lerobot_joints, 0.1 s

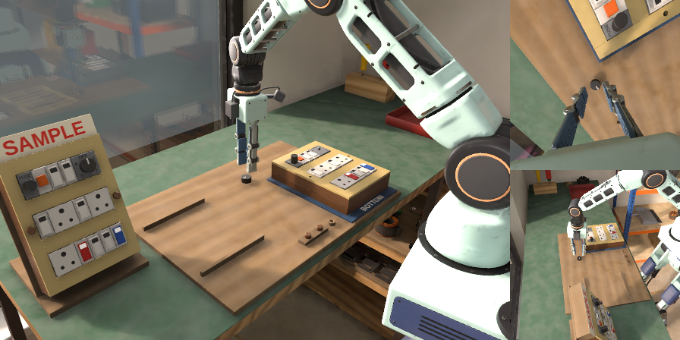R joints 2 46 -22 84 20 54 85, 577 -166 74, 0 0 -100, -90 43 0, 38. Torso joints 385. Base. Camera -5 668 611, 48 -73 -49, -83 -56 2
{"j1.pos": 2.2, "j2.pos": 46.3, "j3.pos": -22.5, "j4.pos": 83.9, "j5.pos": 19.9, "j6.pos": 53.7, "j7.pos": 85.3, "grip.pos": 27, "t1.pos": 384.6, "forward.pos": 0.0, "left.pos": 0.0, "turn_left.pos": 0.0}

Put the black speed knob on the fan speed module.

{"j1.pos": 2.2, "j2.pos": 46.6, "j3.pos": -22.4, "j4.pos": 83.9, "j5.pos": 20.0, "j6.pos": 53.5, "j7.pos": 85.2, "grip.pos": 28, "t1.pos": 384.5, "forward.pos": -0.1, "left.pos": -0.1, "turn_left.pos": 0.0}
